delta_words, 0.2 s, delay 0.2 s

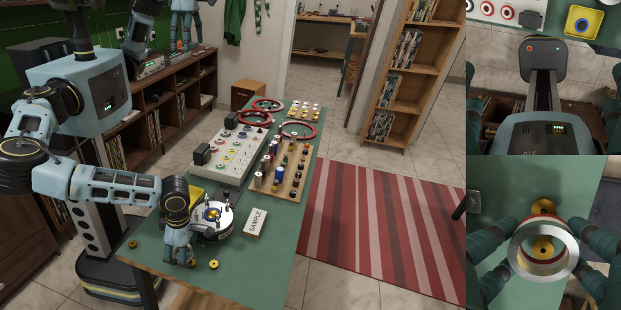R -120 639 458, 0 100 0, -21 0 -98, 39, tips 19 -28 131, 19 27 131, -19 27 131, -19 -28 130. L -130 170 852, 0 100 0, -19 0 -98, 112, tips 19 66 131, 19 -66 131, -19 -66 131, -19 66 131. Base. Camera 680, 2 56 83, 100 -3 0

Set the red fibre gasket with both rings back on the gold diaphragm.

R right 1 up 14 away 1 ccw 2 close 15t500505499i500493498m500492498r500507498 L right 0 tipaway 0 B500500500
